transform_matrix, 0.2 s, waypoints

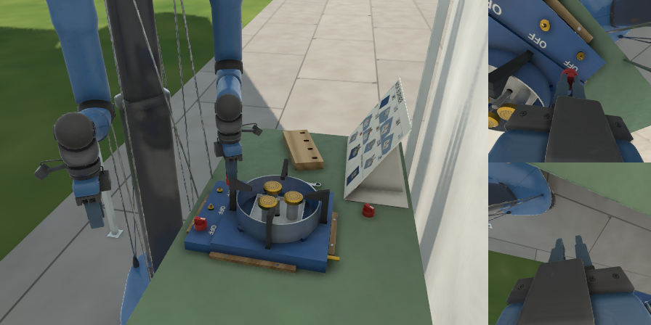R 328 -321 182, 0 0 -100, 94 -35 1, 24. L 256 99 97, 0 1 -100, -93 37 0, 11. Base. Camera 1119 -468 768, -70 50 -52, 59 81 -1
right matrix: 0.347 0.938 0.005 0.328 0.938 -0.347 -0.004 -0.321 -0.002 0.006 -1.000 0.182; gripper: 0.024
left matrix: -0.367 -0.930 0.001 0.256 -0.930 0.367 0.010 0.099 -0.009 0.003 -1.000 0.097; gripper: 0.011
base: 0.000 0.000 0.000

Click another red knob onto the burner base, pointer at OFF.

right matrix: 0.347 0.938 0.004 0.328 0.938 -0.347 -0.003 -0.322 -0.001 0.005 -1.000 0.182
left matrix: -0.617 -0.787 -0.005 0.269 -0.787 0.617 0.000 0.042 0.003 0.004 -1.000 0.094; gripper: 0.000
